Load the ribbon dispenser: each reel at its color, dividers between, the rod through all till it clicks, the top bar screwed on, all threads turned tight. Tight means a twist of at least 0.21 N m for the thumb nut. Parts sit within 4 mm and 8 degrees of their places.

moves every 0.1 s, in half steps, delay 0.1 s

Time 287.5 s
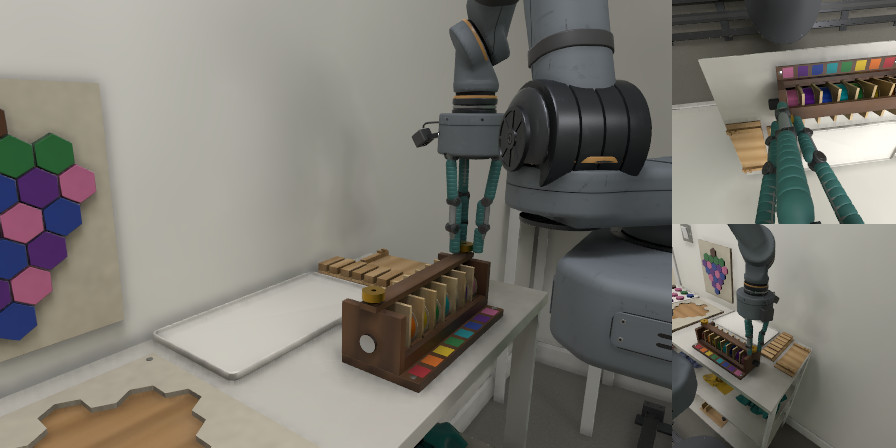C513 R554554429500600500487500401026e557441385

R500498500501614502500
R500498500501616502500
R500498500500616500500
R500498500500608500500
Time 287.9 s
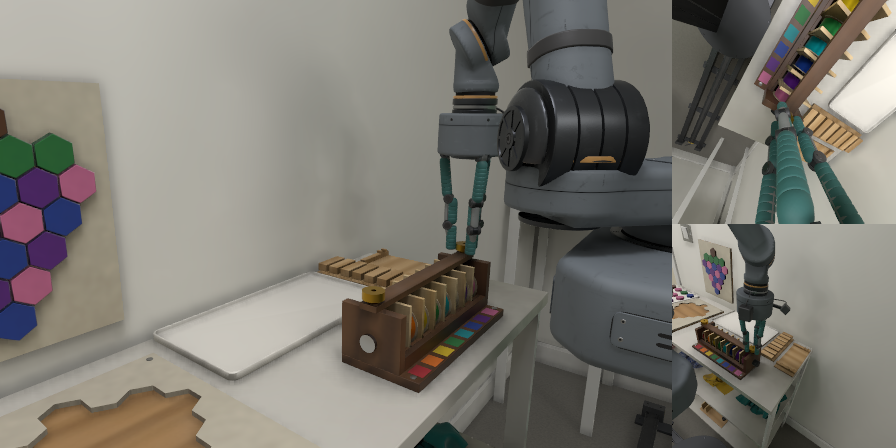C513 R554554429500600500415500447026e557441385

R500498500500568500500
hold
hold
hold
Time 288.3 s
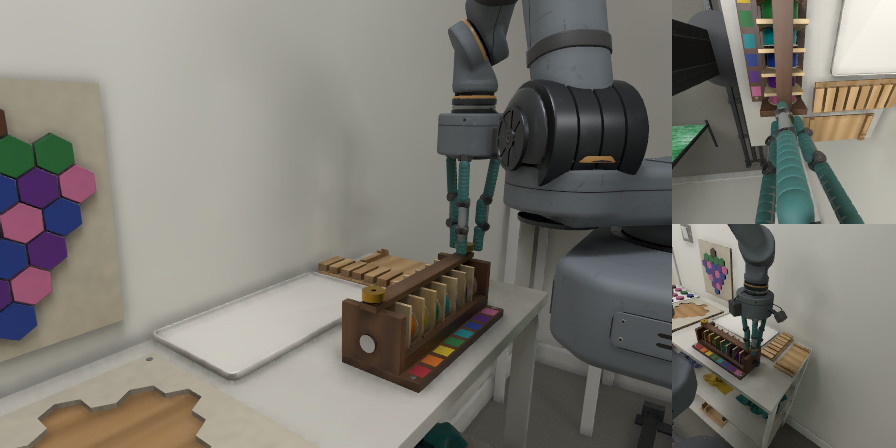C513 R554554429500600500400500495026e557441385

hold
hold
R500496500
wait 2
R500496500501500502510
R500496500501500502506
hold
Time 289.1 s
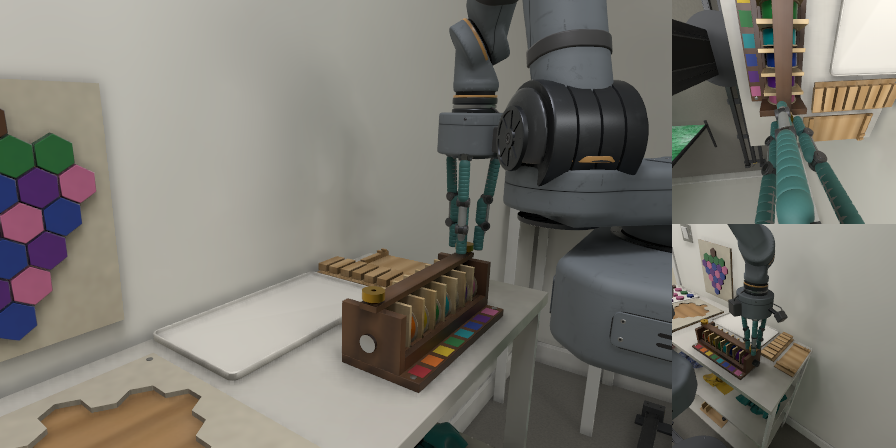C513 R554554429500600500400500495028e557441385

hold
R499502498499488498500
R501500497499466498500
R500500500500436500500
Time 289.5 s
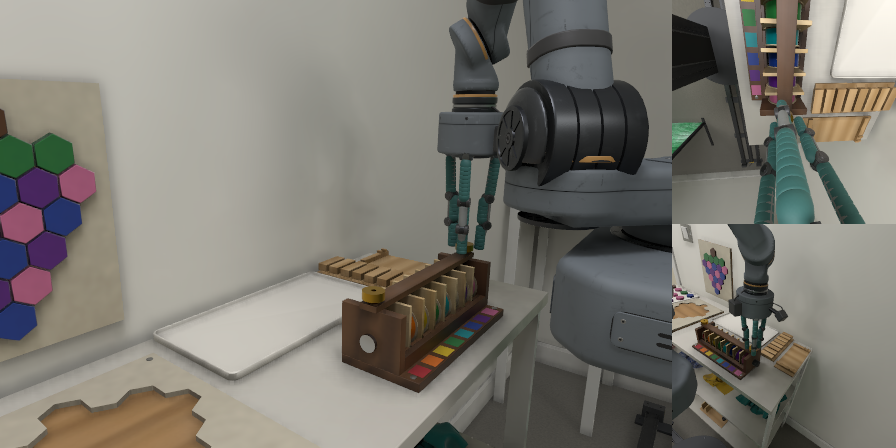C513 R554554429500600500400500492032e557441384

R500500500500408500500
R500500500500392500500e502506499
R500500500499386498500
R499500498499384498500
